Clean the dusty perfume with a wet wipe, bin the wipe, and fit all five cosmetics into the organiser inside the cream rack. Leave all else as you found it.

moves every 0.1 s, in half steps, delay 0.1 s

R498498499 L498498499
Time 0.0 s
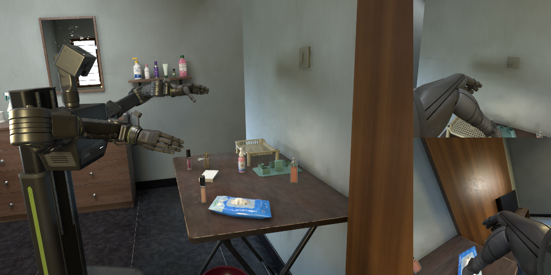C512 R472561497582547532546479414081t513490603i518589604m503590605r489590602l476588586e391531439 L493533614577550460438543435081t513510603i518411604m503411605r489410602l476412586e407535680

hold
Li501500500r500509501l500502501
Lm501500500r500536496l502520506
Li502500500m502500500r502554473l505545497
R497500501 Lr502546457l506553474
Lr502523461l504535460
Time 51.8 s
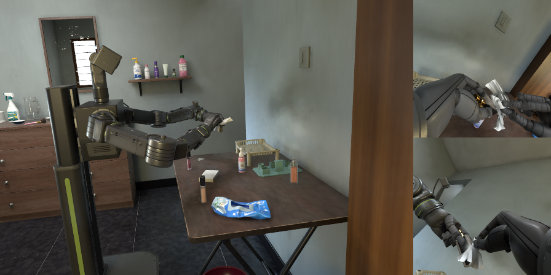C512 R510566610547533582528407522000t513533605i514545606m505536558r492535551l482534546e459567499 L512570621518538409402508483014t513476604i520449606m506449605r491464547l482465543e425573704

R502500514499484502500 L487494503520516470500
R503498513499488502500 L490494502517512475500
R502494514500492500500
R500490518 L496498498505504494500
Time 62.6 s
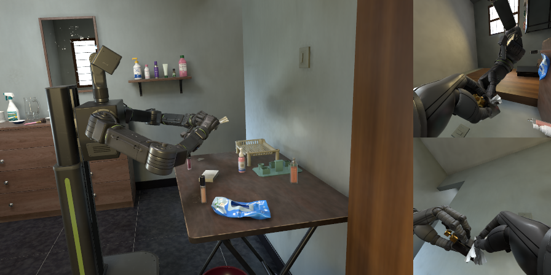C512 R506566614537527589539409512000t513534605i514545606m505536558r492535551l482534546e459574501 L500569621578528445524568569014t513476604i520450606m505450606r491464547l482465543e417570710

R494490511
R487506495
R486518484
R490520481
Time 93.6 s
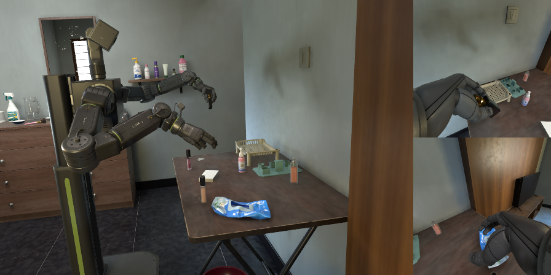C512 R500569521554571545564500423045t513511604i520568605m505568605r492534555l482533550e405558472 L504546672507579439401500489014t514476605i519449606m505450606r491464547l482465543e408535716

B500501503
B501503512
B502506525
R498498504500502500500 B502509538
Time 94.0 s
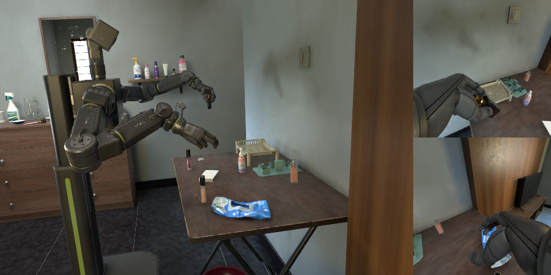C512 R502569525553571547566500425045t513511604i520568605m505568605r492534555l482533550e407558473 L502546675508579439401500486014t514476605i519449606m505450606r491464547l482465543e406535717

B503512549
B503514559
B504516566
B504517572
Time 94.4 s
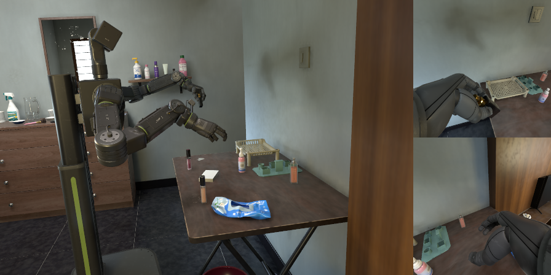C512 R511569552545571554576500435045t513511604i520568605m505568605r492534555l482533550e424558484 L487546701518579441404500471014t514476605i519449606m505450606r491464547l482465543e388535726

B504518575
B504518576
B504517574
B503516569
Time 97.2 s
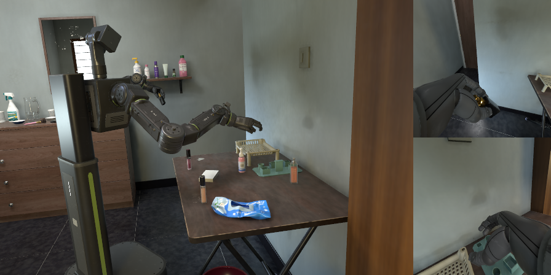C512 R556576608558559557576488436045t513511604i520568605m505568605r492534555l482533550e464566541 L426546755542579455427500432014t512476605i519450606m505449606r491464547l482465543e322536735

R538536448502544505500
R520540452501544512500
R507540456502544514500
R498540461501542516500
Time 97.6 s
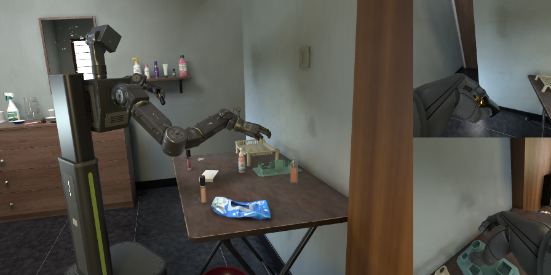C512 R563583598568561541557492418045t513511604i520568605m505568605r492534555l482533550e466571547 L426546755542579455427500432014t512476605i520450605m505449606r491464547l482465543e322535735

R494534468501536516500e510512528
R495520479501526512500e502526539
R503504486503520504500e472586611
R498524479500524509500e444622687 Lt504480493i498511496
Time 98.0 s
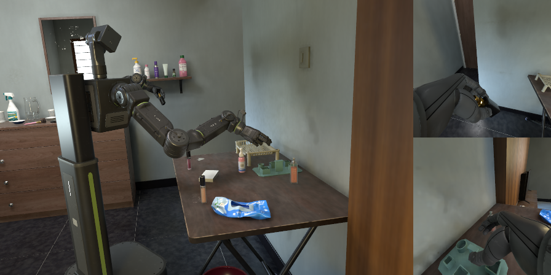C512 R563588593570566528540497408045t513511604i520568605m505568605r492534555l482533550e467575553 L426546755542579455427500432014t512476605i520450605m505449606r491464547l482465543e322535735

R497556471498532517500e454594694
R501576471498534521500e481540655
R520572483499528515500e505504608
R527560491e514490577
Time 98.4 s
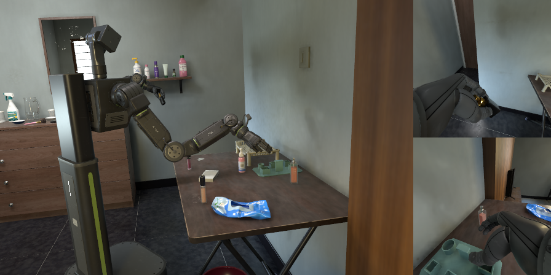C512 R564597588567573516524500403045t513511604i520568605m505568605r492534555l482533550e460591582 L426546756542579455427500432014t513476605i519450606m505449606r491464547l482465543e322535735

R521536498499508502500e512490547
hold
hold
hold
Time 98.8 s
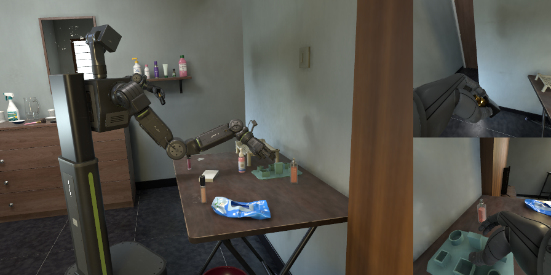C512 R568603587566574513519500402045t513511604i520568605m505568605r492534555l482533550e461589592 L426546755542579455427500432014t513476605i519450606m505449606r491464547l482465543e322535735

hold
R496498482498500504500e500500504
R492496464498498508500e500500509
R489494452499498511500e499500511
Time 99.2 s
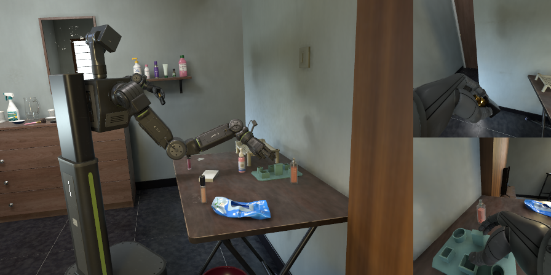C512 R567603586565575512519500402045t513511604i520568605m505568605r492534555l482533550e461589592 L426546755542579455427500432014t513476605i519450606m505449606r491464547l482465543e322535735

R489494452499496511500e501500512
R492496467e503498508
hold
R498498495
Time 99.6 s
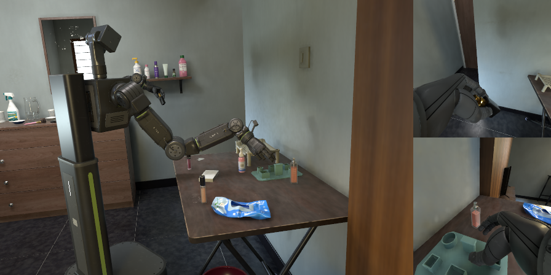C512 R566603579560579513521501402045t513511604i520568605m505568605r492534555l482533550e461590594 L426546755542579455427500432014t513476605i519450606m505449606r491464547l482465543e322535735

hold
hold
R512512495498502508500t500505500i500495500m500495500
R522526491496502516500
R531538491495502518500t500505500i500495500m500495500
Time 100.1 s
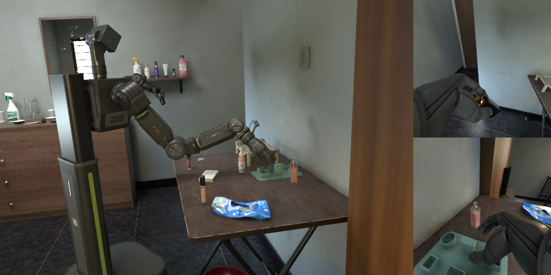C512 R567604578558580512520500402041t513512605i520566605m505566605r492534555l482533550e462589594 L426546755542579455427500432014t513476605i519450606m505449606r491464547l482465543e322535735

R532544494497500514500t500504500i500495500m500495500
R530542498t500504500i500495500m500495500
R524538501t500504500i500495500m500495500
R514526503t500504500i500495500m500495500
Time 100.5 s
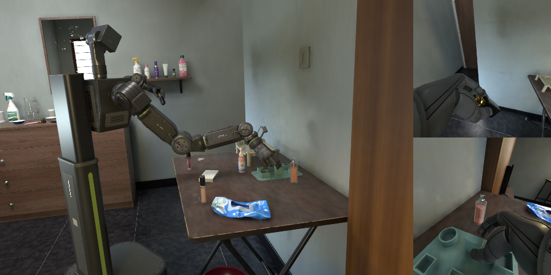C512 R573612577552585510520500402029t513518605i520560605m505559605r492534555l482533550e469583593 L426546755542579455427500432014t513476605i519450606m505449606r491464547l482465543e322535735

Rt500504500i500495500m500495500
Rt500504500i500495500m500495500
Rt500505500i500495500m500495500
Rt500505500i500495500m500495500
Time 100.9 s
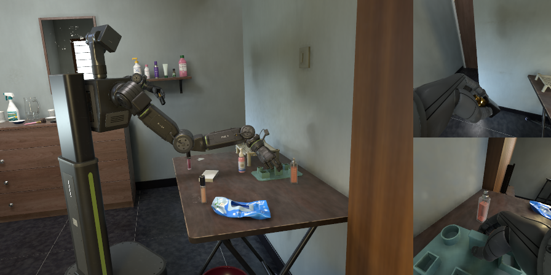C512 R574614578552585511520500402019t513522605i520554605m505553605r492534555l482533550e470582593 L426546755542579455427500432014t513476605i519450606m505449606r491464547l482465543e322535735

Rt500505500i500495500m500495500
Rt500505500i500494500m500495500
R498494499t500505500i500494500m500495500
R500470500t500501500i500497500m500499500
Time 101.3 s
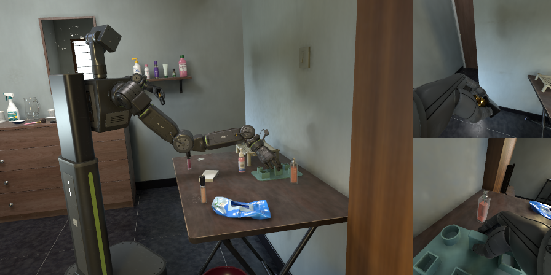C512 R574614578552585511520500402010t513526605i520549606m505549606r492534555l482533550e470582593 L426546755542579455427500432014t513476605i519450606m505449606r491464547l482465543e322535735

R502440501t501514495i498494497m499494496r500500499l500500499
R505408512500492500500t503526489i497490495m499489494r500500498l500500498
R510394525500482500500t505534483i497486493m499485491r500500497
R517404545500470500500t505532484l501500498
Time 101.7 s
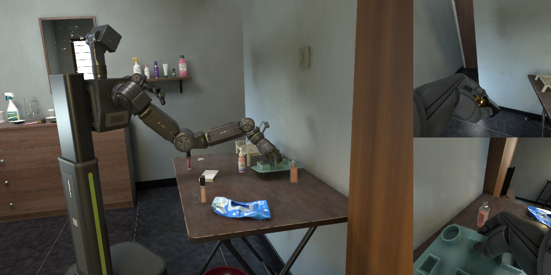C512 R575603579552585512522500403007t512528604i519547605m505548605r492534554l482533549e471581594 L426546755542579455427500432014t513476605i519450606m505449606r491464547l482465543e322535735

R523426557500462500500i497484493m499484491r500500498l501500498
R528450564500456500500r500500498
R527466566501454498500r500500498l500500498
R524474566501454498500 Lt504480493
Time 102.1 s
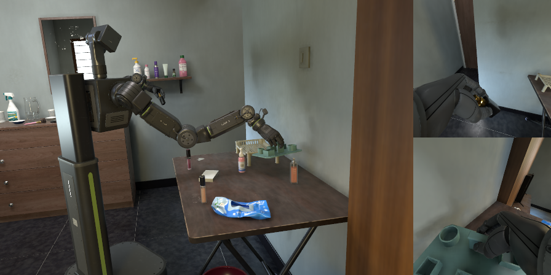C512 R579591590547585523544500410006t512528604i522546605m507548605r492533551l483533546e474577596 L426546755542579455427500432014t513476605i519450606m505449606r491464547l482465543e322535735

R520478566501454498500i495486493r500500498l500500498
R515482566500454500500
R512486569500454500500
R504488570503456499500t506532484r500501498l500501499
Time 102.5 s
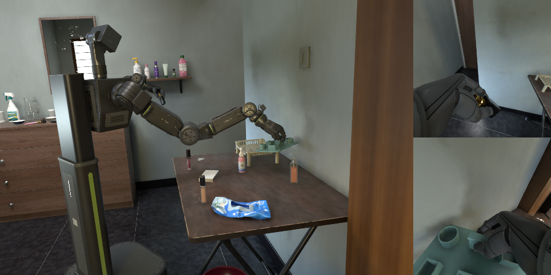C512 R583588602539585535568499426006t512528604i521546605m508548605r492533549l482533544e477574597 L426546755542579455427500432014t515476605i519450606m505450606r491464547l482465543e322535735

R498490573503456499500
R490494576503454499500
R483498577502454501500
R476500578502454501500
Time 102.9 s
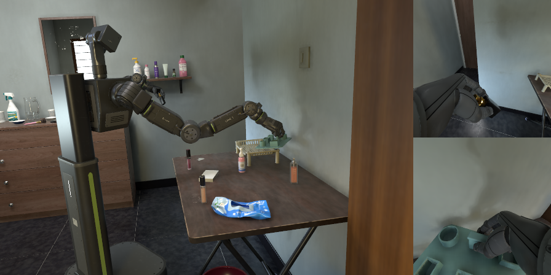C512 R582586616528585545585500448006t513528604i521546605m508548605r492534548l482534544e478572599 L426546755542579455427500432014t515476605i519450606m505450606r491464547l482465543e322535735

R470502579502454501500r499501499l500501499
R468504580500454500500 Lt501480493
R468506580500456500500
R465506581502456501500
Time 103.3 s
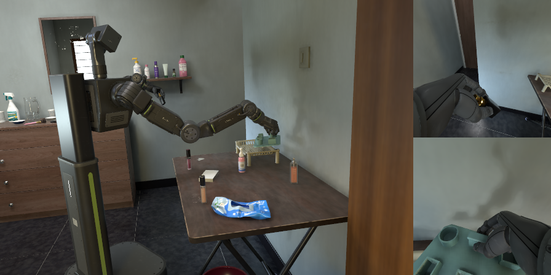C512 R577587631514585550596500473006t513528604i521546605m508548605r491535547l482535543e477573601 L426546755542579455427500432014t514476605i519450606m505450606r491464547l482465543e322535735

R465508581502454501500
R465510581503454499500
R467514577502456501500t507532483m496483490r500501500
R474530559502468501500
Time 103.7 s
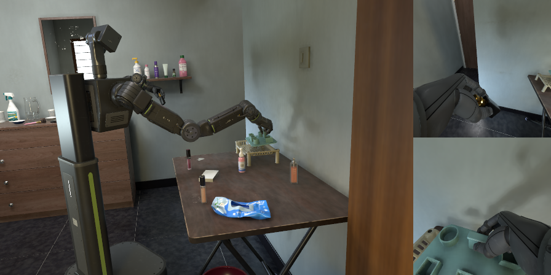C512 R571589645500585552600500501006t513528604i521546605m508548605r491535547l482535543e477572603 L426546755542579455427500432014t514476605i519450606m505450606r491464547l482465543e322535735

R483542538502478501500
R489538517
hold
Rt504531484i496484492m498484491
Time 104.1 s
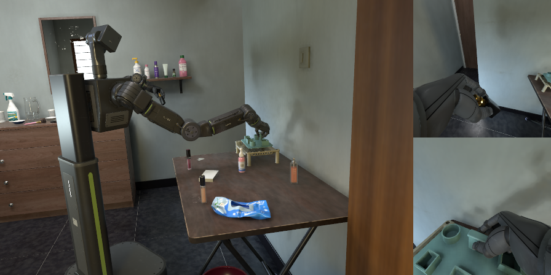C512 R568595652493585552599500514006t515529604i521547605m506547605r491536547l482535543e477571605 L426546756542579455427500432014t514476605i519450606m505450606r491464547l482465543e322535735

hold
R498498499
hold
R499498497500496500500m500486492
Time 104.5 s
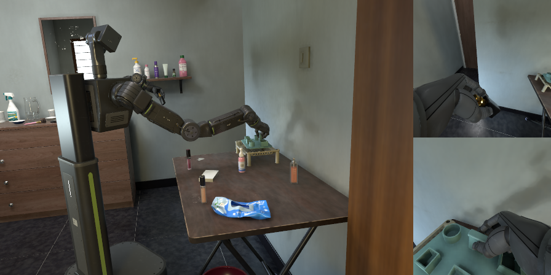C512 R568595652493585552599500514006t515529604i521547605m504547605r491536547l482535543e477572605 L426546755542579455427500432014t514476605i519450606m505450606r491464547l482465543e322535735

R500500496501494503500
R500510496
R497520496
R497526496
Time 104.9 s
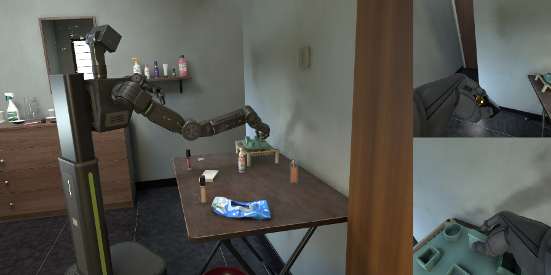C512 R568596652490585552599501516006t515528604i521548605m501546604r491536547l482535543e478571605 L426546755542579455427500432014t514476605i519450606m505450606r491464547l482465543e322535735

R498526499
R498524499t502531484i495483492
R498520499
R496514498
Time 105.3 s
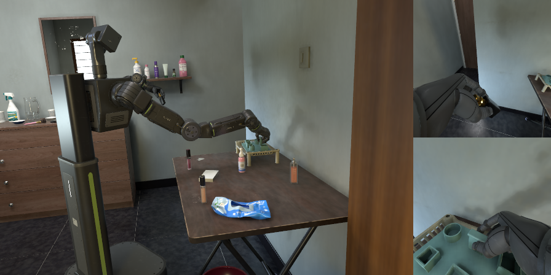C512 R568601652490585553599501516006t515528605i524546605m501546604r491536547l482535543e477571605 L426546755542579455427500432014t514476605i519450606m505450606r491464547l482465543e322535735

R496508498
Rt501533484 Lt500480494
R499500497
Ri491484492m503486492
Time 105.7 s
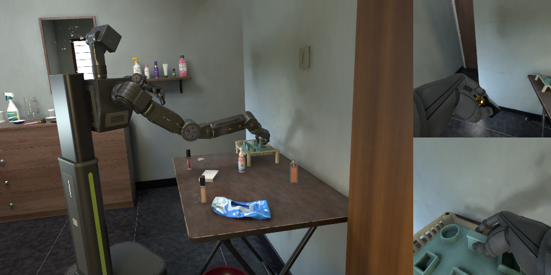C512 R568603652490585552599501516006t515527605i525545605m501545604r491536547l482535543e477572605 L426546755542579455427500432014t513476605i519450606m505450606r491464547l482465543e322535735

hold
hold
R498496499t499517494i497491496m500492496
R498494499t500499500i502499500m497499500
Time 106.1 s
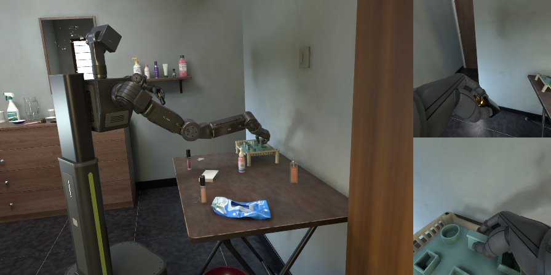C512 R568603652490585552599501516006t515527605i522546605m506546605r491536547l482535543e477571605 L426546755542579455427500432014t513476605i519450606m505450606r491464547l482465543e322535735

Rt500499500i501501500m497501500
Rt500499500i501502500m497501500 Lt503480493
Rt500499499i501502499m499502499
R497494496t500498499i501503499m499503499
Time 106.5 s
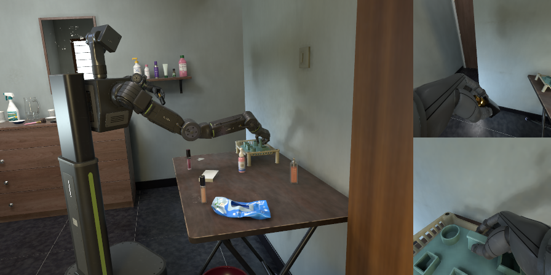C512 R568603652490585552599501516011t515524605i523548605m502548605r491536547l482535543e477571605 L426546755542579455427500432014t513476605i519450606m505450606r491464547l482465543e322535735

R497478485t499493499i500510500m500509500r500500502l500499503
R495460470t499489500i499514501m501515501r500499503
R496448460500502500500t498486500i498518501m501519501r500498506l500499505
R498446452501508498500t499484500i499518500m502519500
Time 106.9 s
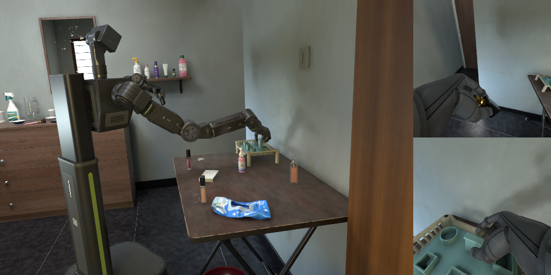C512 R568598649491585553599501516029t514517604i524559605m502558605r491535549l482534545e477572603 L426546756542579455426500432014t513476605i519450606m505450606r491464547l482465543e322535735

R505454442502520496500t499489500i498513500m502513500r500500503
R512462434505532496500i498508500m502507500r500500502l500500501
R517468428505538494500i498503500r500500502l500500501
R517472428507542495500m501501500
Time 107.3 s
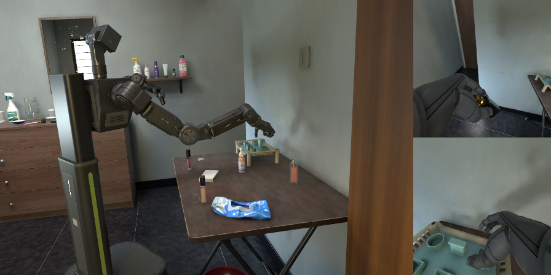C512 R569590639500584555600499502058t513504604i521574605m504574605r491534554l481534548e476575600 L426546755542579455426500432014t513476605i519450606m505450606r491464547l482465543e322535735

R517474428505544494500i499500500l501500501
R517474428505544494500r500500501
R517474428505544494500
R517476428505544494500l500499501
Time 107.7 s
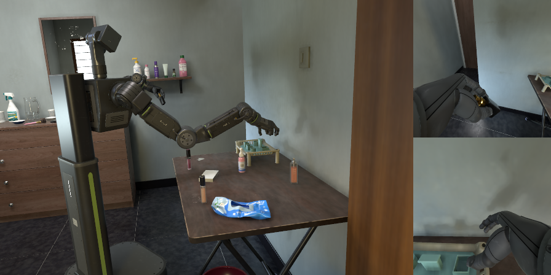C512 R573586626518581555597495476059t513504604i520575605m505575605r491534555l482534549e473578597 L426546755542579455426500432014t513476605i519450606m505450606r491464547l482465543e322535735

R514480429505544494500
R510482429505546494500
R507486429505546494500
R504490428505546494500
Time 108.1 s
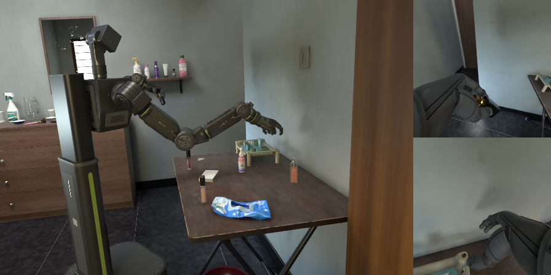C512 R577582613535578551586494450059t513504604i520575605m505575605r492534556l482533550e472580597 L426546755542579455427500432014t513476605i519450606m505450606r491464547l482465543e322535735

R501494428506544492500
R496498428505544494500
R492502428505544494500
R489506429505546494500
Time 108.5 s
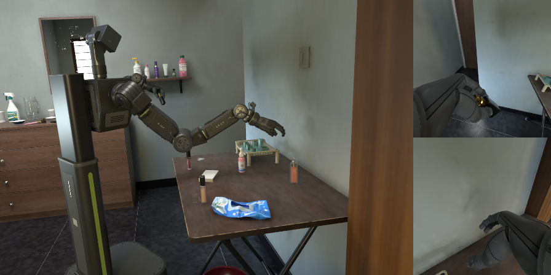C512 R577581600551575542569493428059t513504604i520574605m505575605r492534556l482533550e470582598 L426546755542579455427500432014t513476605i519450606m505450606r491464547l482465543e322535735

R486508427505546494500
R483512428505546494500
R479518428505544494500
R475522426505544494500e485514503
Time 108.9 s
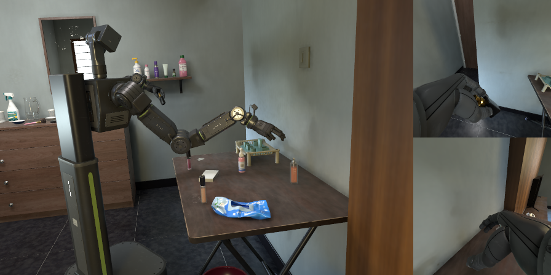C512 R575582586564571529547494412059t513504604i520574605m505575605r492534556l482533550e467584600 L426546755542579455427500432014t513476605i519450606m505450606r491464547l482465543e322535735

R472524427505544494500
R472524427505546496500
R472524427505546496500
R474526428505546494500
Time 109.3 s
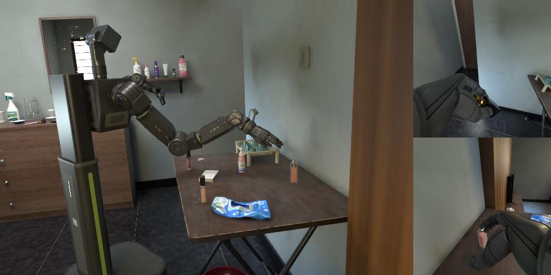C512 R571586573573568513521496402059t513504604i520574605m505575605r492534556l482533550e464586600 L426546755542579455427500432014t513476605i519450606m505450606r491464547l482465543e322536735

R481534427505544494500
R496542430505542494500
R517548446504532497500
R532548465501520498500
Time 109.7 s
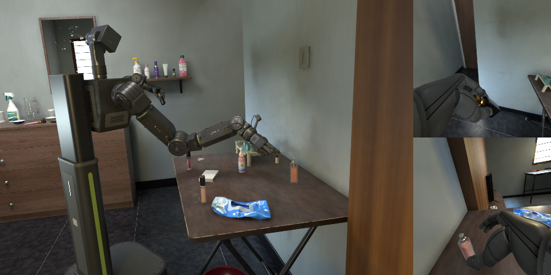C512 R569593559576564495494499400059t513504604i520574605m505575605r491534556l482533550e464586600 L426546755542579455427500432014t513476605i519450606m505450606r491464547l482465543e322535735

R527532482
R513516493
hold
hold
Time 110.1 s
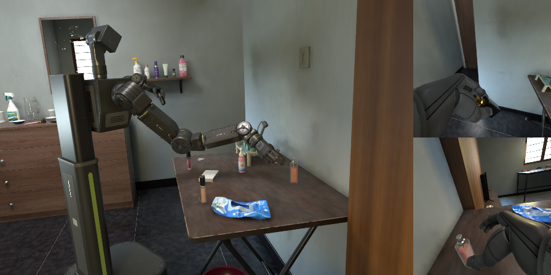C512 R573598556576564491488499401059t513504604i520574605m505575605r492534556l482533550e469583598 L426546755542579455427500432014t513476605i519450606m505450606r491464547l482465543e322536735

R498498499
R501500498t500504500i500498500m500497500
R513510497t500506500i500495500m500495500
R527522496t500506500m500495500
R537532494502498501500t500505500i500495500m500495500
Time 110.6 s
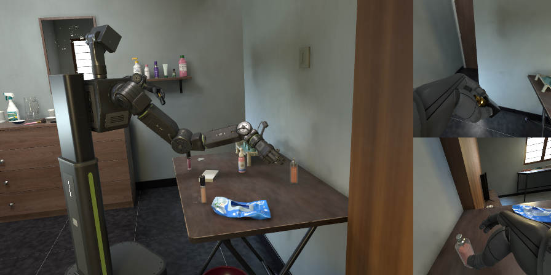C512 R574599556576564491489499401054t513506604i520573605m505573605r492534556l482533550e469582597 L426546755542579455427500432014t513476605i519450606m505450606r491464547l482465543e322535735

R541534494t500505500i500495500m500495500
R541534494t500505500i500495500m500495500
R537532494501498498500t500504500i500495500m500495500
R523520494t500504500i500495500m500495500
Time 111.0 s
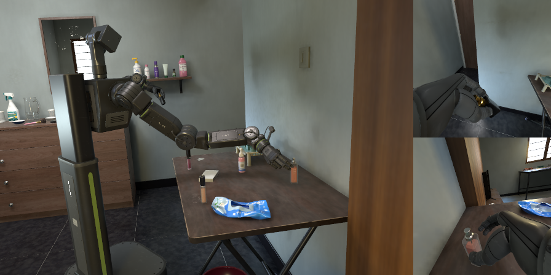C512 R581605555576565491489500401042t513512604i520566605m505566605r491534556l482533550e475577593 L426546755542579455427500432014t513476605i519450606m505450606r491464547l482465543e322536735

R509508496t500504500i500495500m500495500
R501500498i500495500m500495500
Rt500504500i500495500m500495500
Rt500504500i500495500m500495500
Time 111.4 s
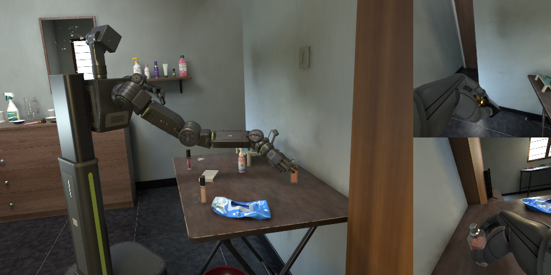C512 R584608555576564492490500401032t513516604i520561605m505561605r492534556l482533550e479573590 L426546755542579455427500432014t513476605i519450606m505450606r491464547l482465543e322535735

Rt500504500i500495500m500495500
Rt500501500i500494500m500495500
R498494499t500502500i500498500m500499500
R496470503500496500500t500509498i499497498m500497498r500500499l501500499
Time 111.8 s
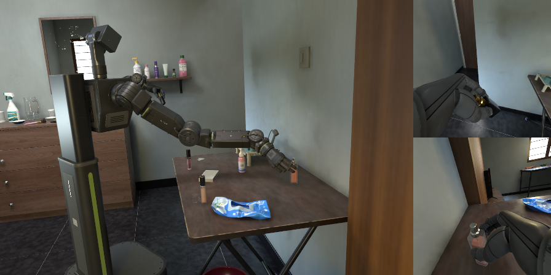C512 R584608555576564492490500401025t513518605i520556606m505556606r492534556l482533550e479573590 L426546755542579455427500432014t513476605i519450606m505450606r491464547l482465543e322535735

R494442511499492502500t501516496i499496498m500496497r500500497l501500498
R490434528497480501500t502517496i499494498m500494497
R486442549496468500500i499493498m500493497l501500498
R484460562494458499500i499492498m500492498r500500498l501500498
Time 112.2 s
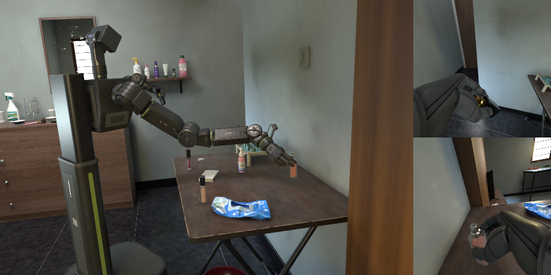C512 R584600557576565496495500400023t512520604i520556605m505556605r492534554l482533548e477575594 L426546755542579455427500432014t513476605i519450606m505450606r491464547l482465543e322535735

R484472566492454498500r500500498
R486480567492454498500r500500498l500500498
R486482567495454497500e465532493
R485482569496454498500r500500498l500500498
